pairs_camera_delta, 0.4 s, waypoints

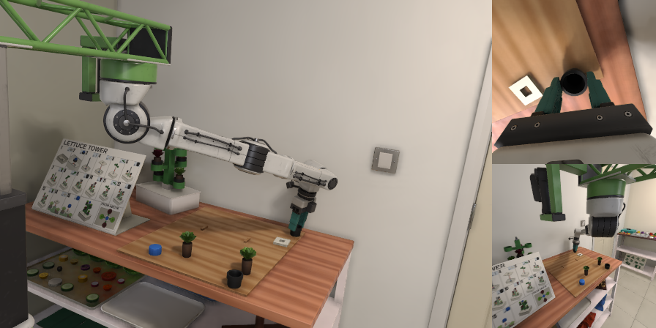R 193 235 1464, -23 92 31, 64 -10 76, 45. Base. Camera 570, 10 -97 -21

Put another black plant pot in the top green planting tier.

position x=-6 y=-75 z=-10 grip=-3 | base forward=+0 left=+0 turn_left=+0.0
